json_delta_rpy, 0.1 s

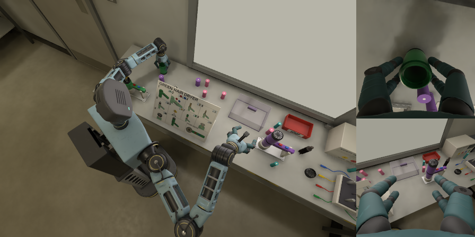R 460 -394 1171, 82 0 -58, 1 -100 0, 74, tips 19 -45 131, 19 45 131, -19 45 131, -19 -45 131. L 561 412 867, 0 0 -100, 50 -87 0, 48, tips 19 32 131, 19 -33 131, -19 -33 131, -19 33 131. Base. Camera 61 -414 1997, 25 33 -91, 77 -64 -2

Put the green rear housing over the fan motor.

{"right": {"grip": 0.67}, "left": {"grip": 0.25, "thumb": {"thumb_x": 0.0, "thumb_y": -13.0, "thumb_z": -3.9}, "index": {"index_x": 0.0, "index_y": 19.9, "index_z": -6.5}, "middle": {"middle_x": 0.0, "middle_y": 19.9, "middle_z": -6.4}, "ring": {"ring_x": 0.0, "ring_y": -20.5, "ring_z": -6.9}}}
